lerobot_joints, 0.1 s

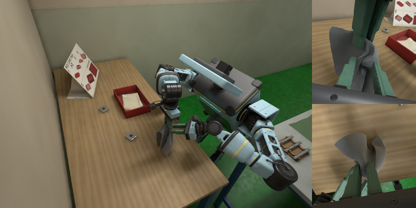R joints 149 0 -86 62 109 -104 71, 541 31 1016, 0 0 -100, -11 -99 0, 11. L joints 127 52 -80 132 -125 42 -133, 511 51 983, 58 -73 -38, -78 -62 0, 31. Torso joints 269. Base. Camera 993 531 1688, -46 -62 -63, -83 55 6
{"right_j1.pos": 148.8, "right_j2.pos": 0.4, "right_j3.pos": -85.7, "right_j4.pos": 62.3, "right_j5.pos": 109.0, "right_j6.pos": -104.4, "right_j7.pos": 71.4, "right_grip.pos": 10, "left_j1.pos": 126.7, "left_j2.pos": 52.2, "left_j3.pos": -79.5, "left_j4.pos": 132.4, "left_j5.pos": -124.6, "left_j6.pos": 41.5, "left_j7.pos": -133.0, "left_grip.pos": 28, "t1.pos": 269.1, "forward.pos": 0.0, "left.pos": 0.0, "turn_left.pos": 0.0}

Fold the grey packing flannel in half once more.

{"right_j1.pos": 148.9, "right_j2.pos": 0.4, "right_j3.pos": -85.7, "right_j4.pos": 62.3, "right_j5.pos": 109.0, "right_j6.pos": -104.4, "right_j7.pos": 71.4, "right_grip.pos": 5, "left_j1.pos": 126.5, "left_j2.pos": 50.9, "left_j3.pos": -79.5, "left_j4.pos": 131.5, "left_j5.pos": -125.3, "left_j6.pos": 42.2, "left_j7.pos": -132.3, "left_grip.pos": 28, "t1.pos": 269.1, "forward.pos": 0.1, "left.pos": 0.0, "turn_left.pos": 0.0}
